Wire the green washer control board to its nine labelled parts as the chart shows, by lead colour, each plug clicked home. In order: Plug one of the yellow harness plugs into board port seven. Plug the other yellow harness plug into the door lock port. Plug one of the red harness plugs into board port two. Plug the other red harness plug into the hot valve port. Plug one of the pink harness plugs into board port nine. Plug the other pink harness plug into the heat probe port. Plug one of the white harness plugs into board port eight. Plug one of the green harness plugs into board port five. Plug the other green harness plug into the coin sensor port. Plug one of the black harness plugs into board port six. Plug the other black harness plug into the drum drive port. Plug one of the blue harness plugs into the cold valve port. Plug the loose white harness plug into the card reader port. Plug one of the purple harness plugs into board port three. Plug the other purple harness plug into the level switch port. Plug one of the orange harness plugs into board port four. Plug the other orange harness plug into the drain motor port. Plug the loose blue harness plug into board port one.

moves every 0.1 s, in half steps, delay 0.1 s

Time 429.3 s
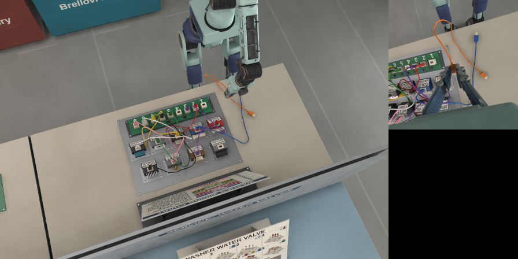C569 R553854425485598512593510535015e549728481

R550548458472498494500
R541552451476500494500
R534554445481500495500
R530552441484500498500
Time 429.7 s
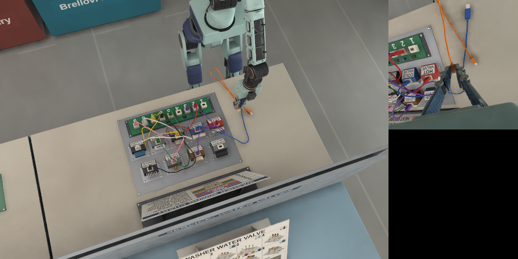C569 R564865416489599493593513533015e554729479

R521546444490500497500
R514540449495498498500
R508532456
R506524465498500501500
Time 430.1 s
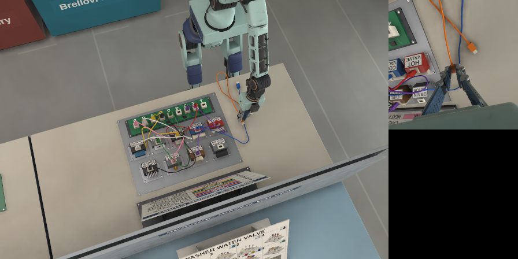C569 R568874404491599487593513533015e559737469

R504516477e501518480
R503510486
R501504493
hold
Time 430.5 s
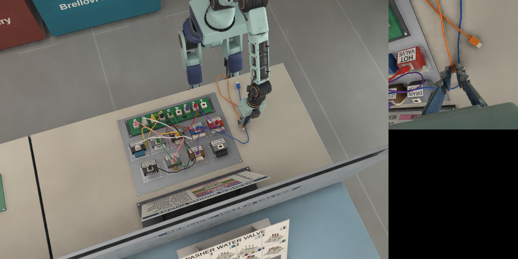C569 R569878400490599487593514533015e559741464

hold
hold
R498504501
R498508501
R498510501
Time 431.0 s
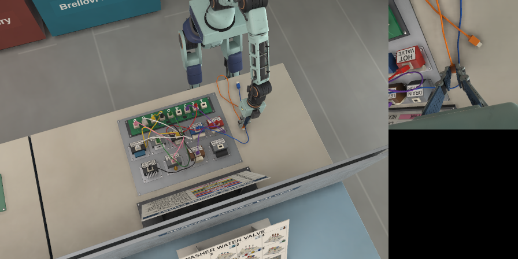C569 R569878400490599486593514533015e559742464

R500510500
R500510500
R500508500
R500506500
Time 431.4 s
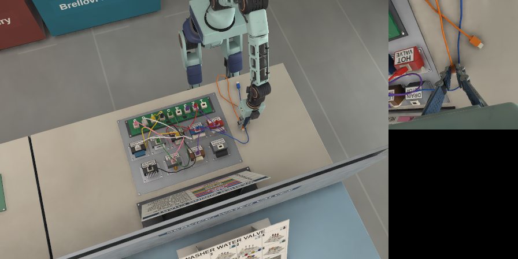C569 R569880400490599487593514533015e560743463

R500504500
R500504500
hold
hold
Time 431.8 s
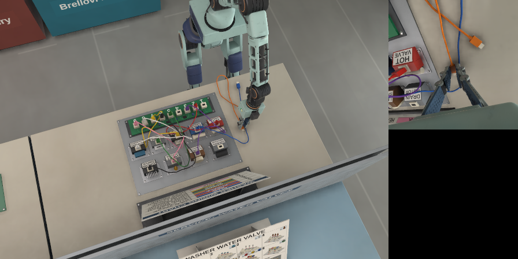C569 R569881400490599487593514533015e560743462

hold
R499500498
R495500498
R490498497
R488498496
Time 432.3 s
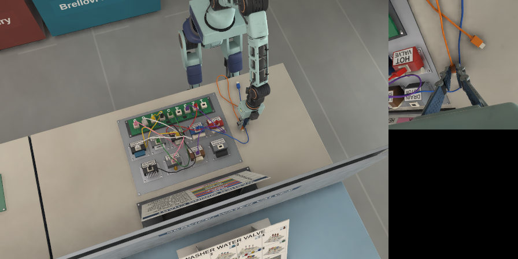C569 R568881400490599487593514533015e560743462

R490498496
R493502499
R497504499
R500506500
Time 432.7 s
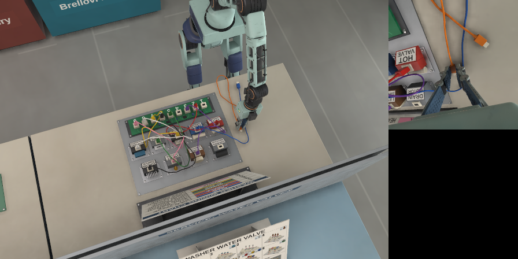C569 R566881399490599487593514533015e559743462

R500500500
hold
hold
hold
hold
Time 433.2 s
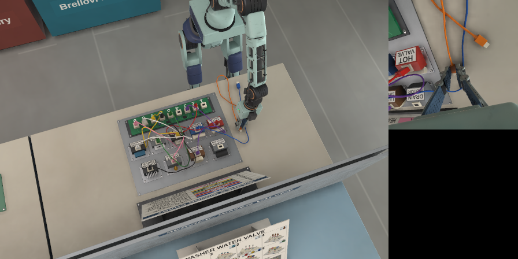C569 R566881399490599486593514533015e559743462

hold
R500500500500500500517
hold
hold
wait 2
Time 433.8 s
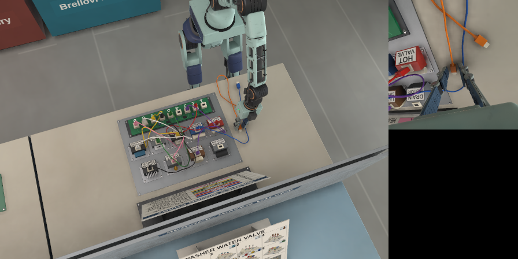C569 R566881399490599487593514533032e559743462

R500490500
R500480500497500499492
R498480501489500494500
R496490501480500487500
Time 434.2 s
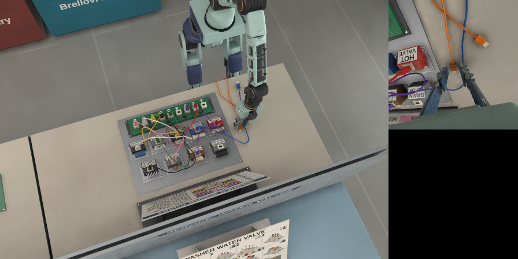C569 R567879399491599486593514533032e558742463

R496496501473498485500
R497496503472498483500
R500494504472498483500
R495494504472500483500
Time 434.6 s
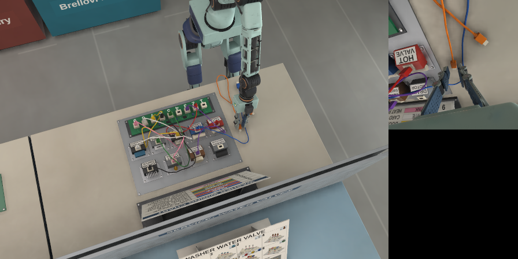C569 R566878399501595468594509532024e555737468

R497496503472500483500
R496496501472498483500
R497494503472498483500
R497494503474500484500
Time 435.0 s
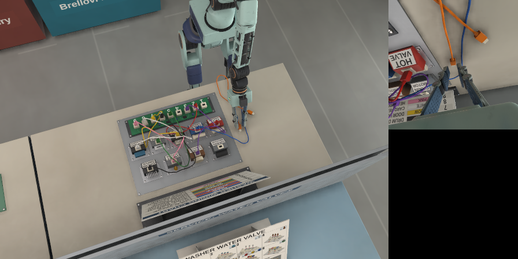C569 R565876400513585449595504531024e554736470

R498496501483500490500
hold
hold
hold
